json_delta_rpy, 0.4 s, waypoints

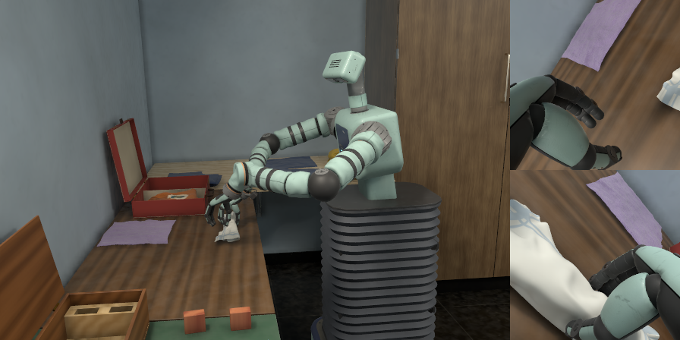R 560 20 26, -1 1 -100, 100 0 -1, 29, tips 13 12 105, 18 53 106, 3 54 106. L 589 219 102, 0 0 -100, -94 33 0, 32, tips 13 -17 104, 17 -62 105, 4 -62 105. Base. Camera 536 1691 625, -5 -97 -23, -100 6 -3

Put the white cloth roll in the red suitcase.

{"right": {"position": {"x": -0.7, "y": -0.4, "z": 23.4}, "rotation": {"roll": -0.1, "pitch": 0.0, "yaw": 0.5}, "grip": 0.17, "thumb": {"thumb_x": 1.1, "thumb_y": 12.1, "thumb_z": -1.0}, "index": {"index_x": -0.5, "index_y": -8.2, "index_z": -2.3}, "middle": {"middle_x": 0.2, "middle_y": -4.1, "middle_z": -1.3}}, "left": {"position": {"x": -0.1, "y": 0.0, "z": 0.1}, "grip": 0.41, "thumb": {"thumb_x": 0.1, "thumb_y": 0.2, "thumb_z": 0.0}, "index": {"index_x": 0.0, "index_y": -0.1, "index_z": 0.0}, "middle": {"middle_x": 0.0, "middle_y": -0.4, "middle_z": 0.0}}, "base": {"forward": -0.1, "left": 0.0, "turn_left": 0.0}}
